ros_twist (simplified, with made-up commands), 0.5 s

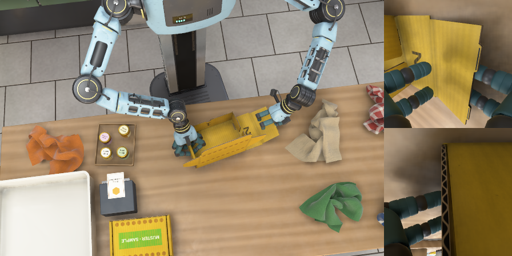R 483 -119 10, 47 8 -88, -10 99 4, 3, tips 19 -10 108, 19 10 108, -19 10 109, -19 -10 108. L 455 186 14, 4 -51 -86, -6 86 -51, 36, tips 18 26 111, 19 -26 111, -19 -26 111, -19 27 111. Base. Camera 863 -200 1411, -32 7 -94, 27 96 -2

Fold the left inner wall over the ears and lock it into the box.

right_twist: {linear: {x: 0.000, y: 0.000, z: 0.000}, angular: {x: 0.00, y: 0.00, z: 0.00}}
right_gripper: {position: 0.000}
right_thumb: {thumb_x: 0.000, thumb_y: 0.000, thumb_z: 0.000}
right_index: {index_x: 0.000, index_y: 0.000, index_z: 0.000}
right_middle: {middle_x: 0.000, middle_y: 0.000, middle_z: 0.000}
right_ring: {ring_x: 0.000, ring_y: 0.000, ring_z: 0.000}
left_twist: {linear: {x: 0.006, y: -0.098, z: 0.093}, angular: {x: -0.04, y: 0.01, z: 0.00}}
left_gripper: {position: 0.037}
left_thumb: {thumb_x: 0.000, thumb_y: 0.000, thumb_z: 0.000}
left_index: {index_x: 0.000, index_y: 0.000, index_z: 0.000}
left_middle: {middle_x: 0.000, middle_y: 0.000, middle_z: 0.000}
left_ring: {ring_x: 0.000, ring_y: 0.000, ring_z: 0.000}
cmd_vel: {linear: {x: 0.000, y: 0.000}, angular: {z: 0.000}}
